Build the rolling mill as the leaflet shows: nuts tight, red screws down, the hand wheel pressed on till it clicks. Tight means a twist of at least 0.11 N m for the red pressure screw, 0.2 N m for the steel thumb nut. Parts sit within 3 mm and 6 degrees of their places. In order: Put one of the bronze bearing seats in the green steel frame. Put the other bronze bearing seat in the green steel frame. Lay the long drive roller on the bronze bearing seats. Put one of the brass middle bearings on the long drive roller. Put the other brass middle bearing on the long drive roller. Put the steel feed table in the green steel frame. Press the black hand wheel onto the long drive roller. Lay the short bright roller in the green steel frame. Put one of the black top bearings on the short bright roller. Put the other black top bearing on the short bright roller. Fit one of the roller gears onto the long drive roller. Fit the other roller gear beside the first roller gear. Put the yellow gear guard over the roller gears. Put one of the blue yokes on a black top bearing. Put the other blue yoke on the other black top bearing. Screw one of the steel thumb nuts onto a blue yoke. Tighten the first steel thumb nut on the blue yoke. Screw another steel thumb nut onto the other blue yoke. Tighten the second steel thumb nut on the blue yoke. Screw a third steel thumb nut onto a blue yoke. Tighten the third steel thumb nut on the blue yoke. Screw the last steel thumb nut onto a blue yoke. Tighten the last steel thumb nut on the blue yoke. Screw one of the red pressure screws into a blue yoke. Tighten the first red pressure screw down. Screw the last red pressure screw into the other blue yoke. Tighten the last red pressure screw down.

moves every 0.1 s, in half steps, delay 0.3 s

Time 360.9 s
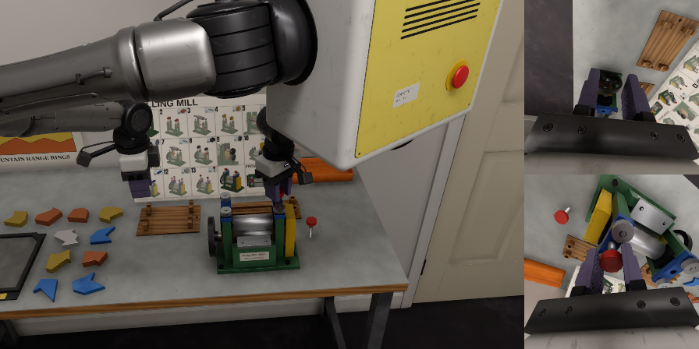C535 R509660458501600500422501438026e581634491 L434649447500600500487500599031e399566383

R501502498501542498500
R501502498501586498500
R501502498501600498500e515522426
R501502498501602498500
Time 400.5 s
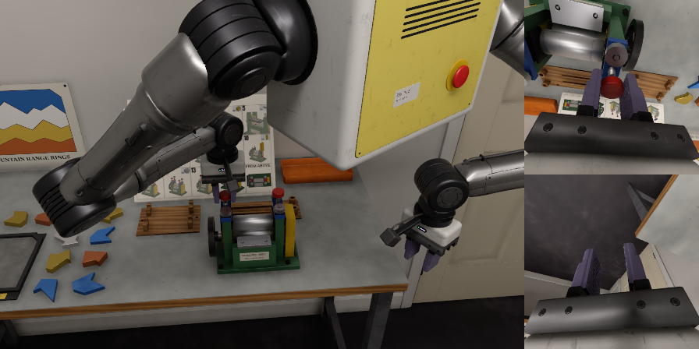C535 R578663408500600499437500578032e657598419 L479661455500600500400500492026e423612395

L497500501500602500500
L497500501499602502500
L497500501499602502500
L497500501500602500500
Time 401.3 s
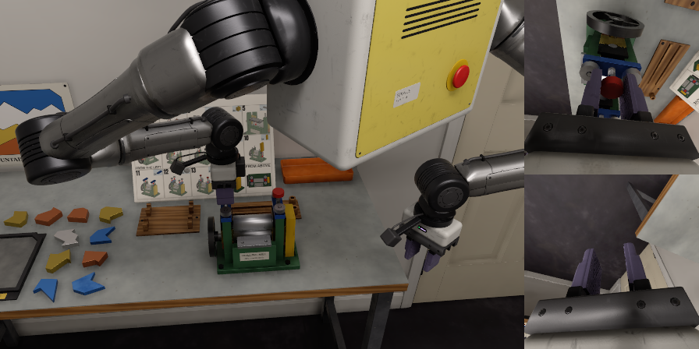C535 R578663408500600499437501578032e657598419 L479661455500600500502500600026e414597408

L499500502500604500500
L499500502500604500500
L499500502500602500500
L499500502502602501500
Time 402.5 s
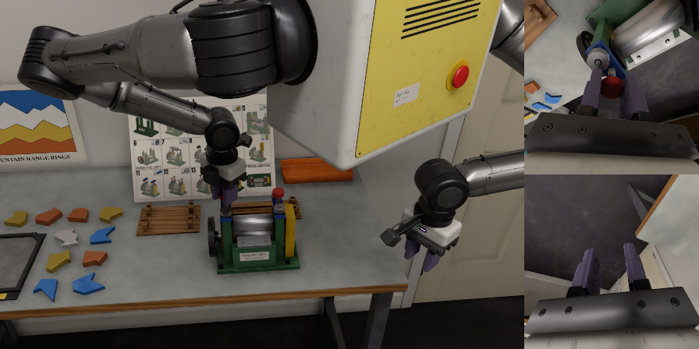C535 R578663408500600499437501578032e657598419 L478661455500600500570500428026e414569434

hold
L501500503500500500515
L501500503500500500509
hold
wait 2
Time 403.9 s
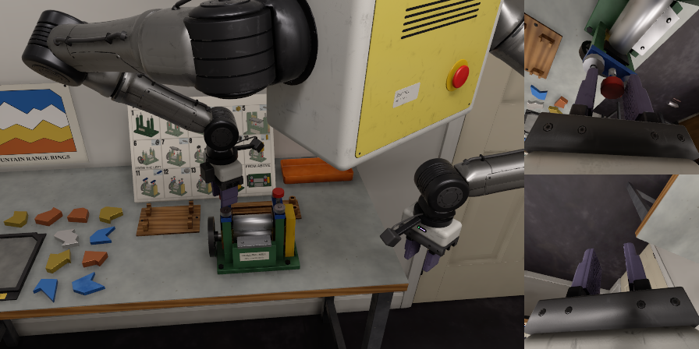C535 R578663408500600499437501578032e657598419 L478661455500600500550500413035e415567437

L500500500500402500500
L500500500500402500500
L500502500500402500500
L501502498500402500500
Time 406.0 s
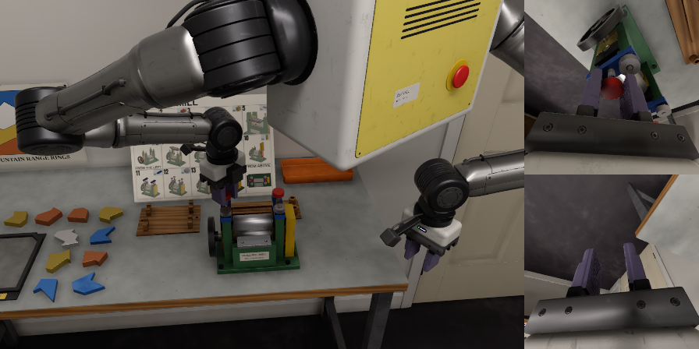C535 R578663408500600499437501578032e657598419 L478661455499600500568500573026e412589416

L500500500500586500500
L500500500500588500500
L500500500500588500500
L498500499500568500500
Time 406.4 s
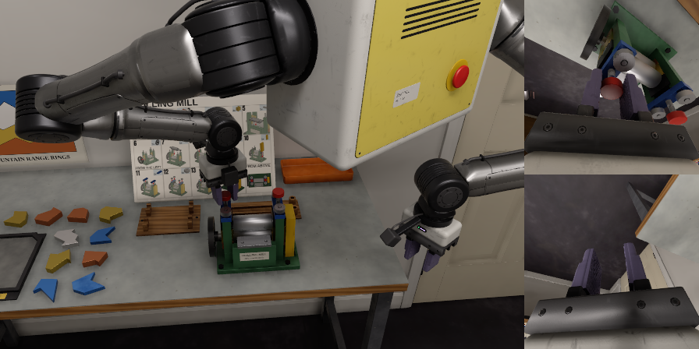C535 R578663408500600499437501578032e657598419 L478661455500600500593500537027e412585419

L498500499499532502500
hold
hold
L498500499500502500515
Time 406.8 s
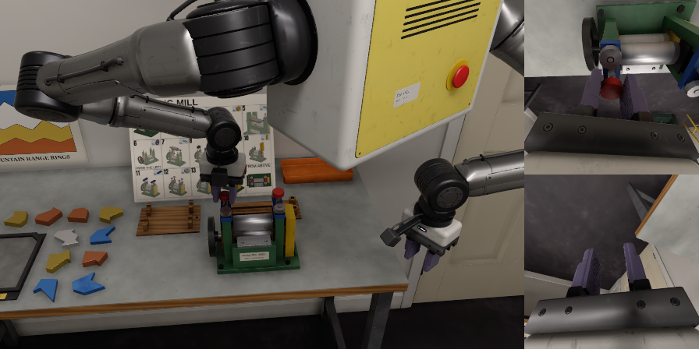C535 R578663408500600499437501578032e657598419 L479661455500600501599500484027e412578426

L498500499500502500506
hold
hold
hold
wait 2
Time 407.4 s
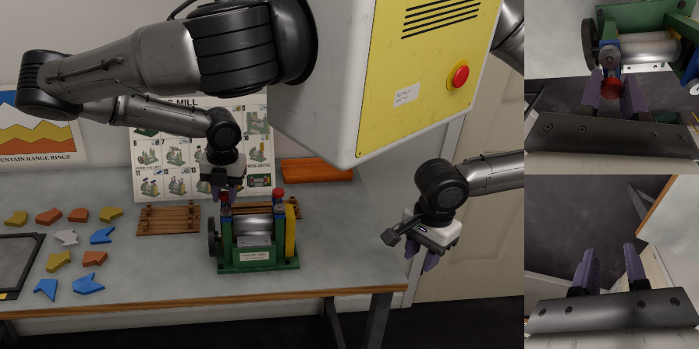C535 R578663408500600499437501578032e657598419 L479661455500600500598500482028e412578426

hold
R500500500500500500538 L502484501500500500538
L502466501
L500442500
L492426498500494500500
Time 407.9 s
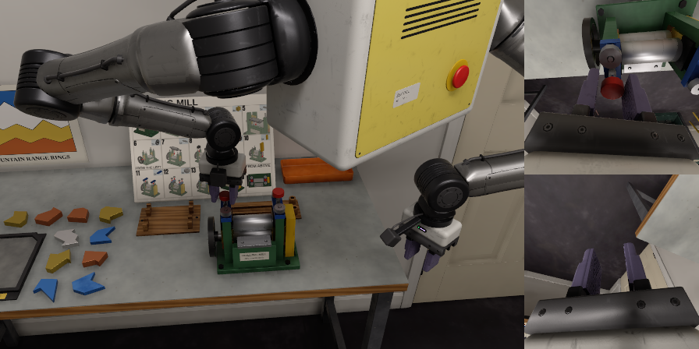C535 R578663408500600499437501578032e657598419 L478661455499600500598501482032e412578426

L460436493500472500500
L425458486500450500500
L405480480498436499500
L400494481500430500500e465476397
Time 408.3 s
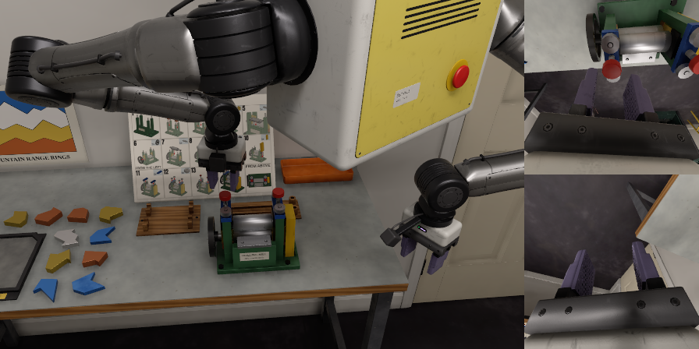C535 R578663408500600499437501578051e657598419 L479651455500600500598500482037e409571426

L398500480500430500500
L398502480500432500500
L409502482500438500500
L426500485500448500500
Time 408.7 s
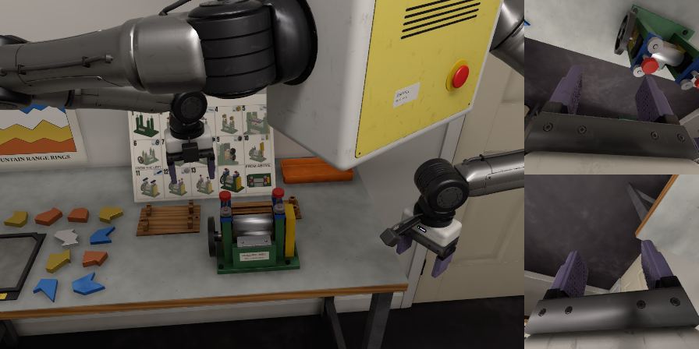C535 R578663408500600499437501578070e657598419 L459643452500600500596500528070e401564405

L448500490500464500500
L466500494500478500500
L483500497500488500500
hold
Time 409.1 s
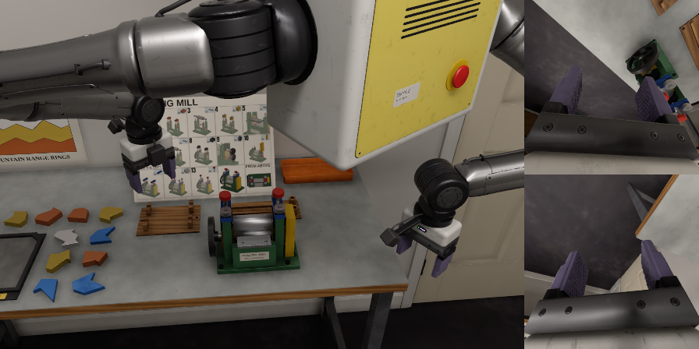C535 R578663408500600499437501578070e657598419 L439644448500600500573500569070e398561387

hold
hold
hold
hold
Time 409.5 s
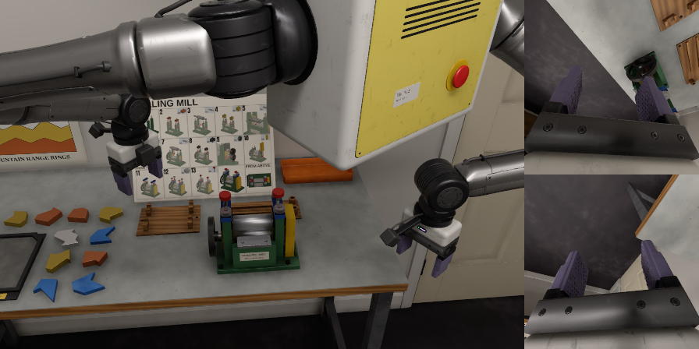C535 R578663408500600499437501578070e657598419 L435643447500600500564500577070e398561383

hold
hold
hold
hold
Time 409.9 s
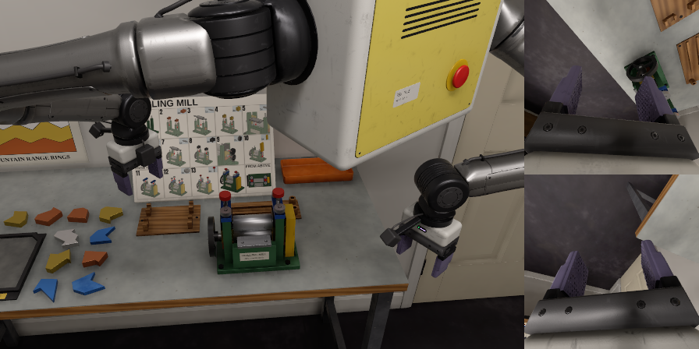C535 R578663408500600499437501578070e657598419 L435643447500600500564500576070e398561383

hold
hold
hold
hold
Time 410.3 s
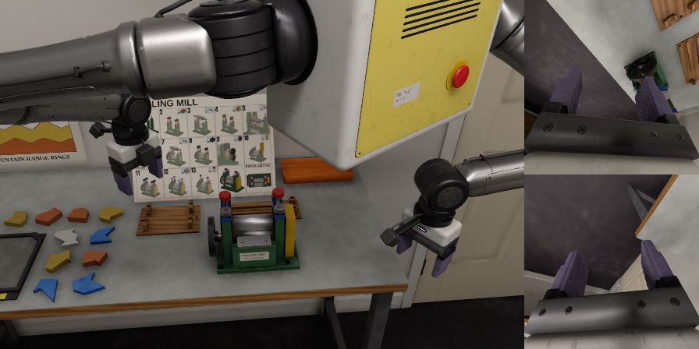C535 R578663408500600499437501578070e657598419 L435643447500600500564500576070e398561384

done
